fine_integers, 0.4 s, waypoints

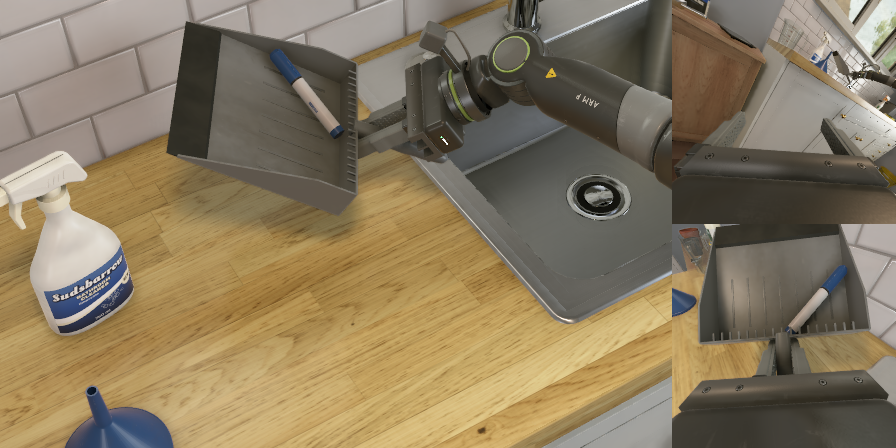R 490 -739 1012, 86 16 -49, 20 -98 4, 18. L 598 347 810, 36 -93 -7, -83 -35 43, 110. Camera 258 177 1917, 19 -64 -74, -97 -22 -6
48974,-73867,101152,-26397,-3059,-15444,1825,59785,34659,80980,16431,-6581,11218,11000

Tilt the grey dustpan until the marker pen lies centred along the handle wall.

49045,-74116,101258,-27108,-3546,-17258,43,59795,34676,80984,16419,-6580,11230,11000
